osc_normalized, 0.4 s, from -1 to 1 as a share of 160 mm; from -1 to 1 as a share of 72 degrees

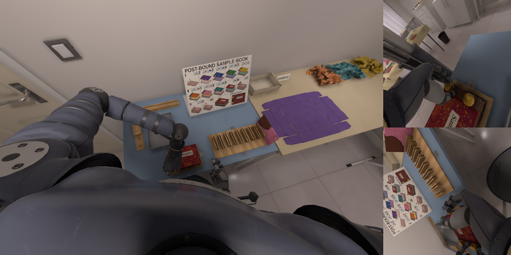R 263 -62 125, 82 58 3, 26 -33 -91, 16, tips 15 32 125, 24 62 125, 7 63 126, -9 40 66, -21 39 59. L 208 140 75, 0 0 -100, 99 -13 0, 27, tips 17 -26 124, 24 -67 125, 6 -69 126, -10 -41 60, -22 -40 54. Base. Head 13 63. Camera 111 15 735, 44 11 -89, 23 -97 0

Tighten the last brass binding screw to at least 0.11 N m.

[0.000, 0.000, 0.000, 0.000, 0.000, 0.000, 0.67, 0.000, 0.000, 0.000, 0.000, 0.000, 0.000, 0.000, 0.000, 0.000, 0.000, 0.000, 0.000, 0.000, 0.000, 0.000, 0.002, -0.001, 0.004, 0.001, 0.000, 0.358, 0.40, -0.003, 0.006, 0.000, 0.000, -0.005, 0.006, 0.000, 0.000, 0.000, 0.001, 0.000, 0.007, 0.005, 0.006, 0.027, 0.000, 0.000, 0.000, 0.000, 0.000]
